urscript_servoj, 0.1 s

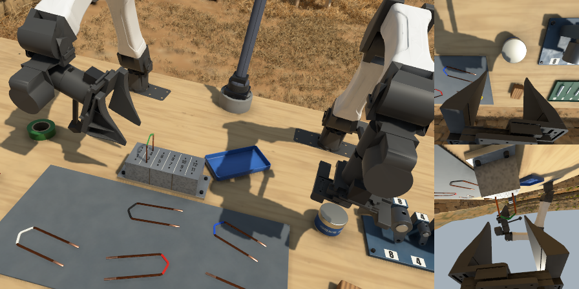R joints 1 21 99 69 19 -99, 393 -146 114, -7 95 -32, -100 -7 1, 68. L joints 1 22 80 76 89 -5, 395 297 112, 4 -1 -100, 10 100 -1, 75. Camera 887 137 562, -76 -14 -63, -30 94 14
servoj([0.0197, 0.3596, 1.7276, 1.2069, 0.3293, -1.7226]) # right
rq_move(24) # right
servoj([0.0127, 0.3791, 1.3999, 1.3245, 1.5566, -0.0848]) # left
rq_move(0) # left

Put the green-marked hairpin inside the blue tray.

servoj([0.0248, 0.3762, 1.7462, 1.2067, 0.2669, -1.8189]) # right
